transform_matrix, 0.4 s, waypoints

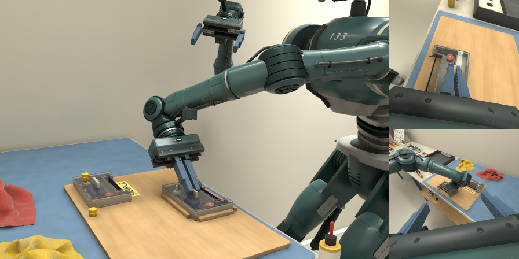R 399 -106 338, 46 75 -47, 88 -45 15, 110. L 538 223 46, -21 72 -66, 96 28 0, 5. Base. Camera 713 972 350, -23 -95 -23, -97 23 1
right matrix: 0.094 0.882 0.462 0.399 0.487 -0.446 0.751 -0.106 0.869 0.154 -0.471 0.338; gripper: 0.110
left matrix: -0.189 0.959 -0.211 0.538 0.630 0.283 0.723 0.223 0.753 0.004 -0.658 0.046; gripper: 0.005
base: 0.000 0.000 0.000

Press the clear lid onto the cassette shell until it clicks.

left matrix: -0.189 0.959 -0.211 0.537 0.631 0.283 0.723 0.223 0.753 0.004 -0.658 0.046; gripper: 0.017
